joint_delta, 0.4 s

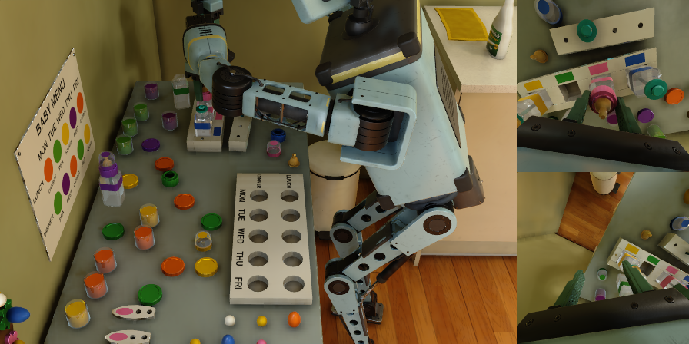R joints 127 39 -83 73 93 -105 -17, 600 -301 193, -1 -1 -100, -77 64 0, 68. L joints 122 -1 -87 64 -87 95 -131, 550 -52 121, 0 0 -100, 29 96 0, 45. Torso joints 395. Base. Camera 92 1408 1050, 15 -76 -63, -98 -20 0

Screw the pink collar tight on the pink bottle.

L501500498503497500498517 B500500500
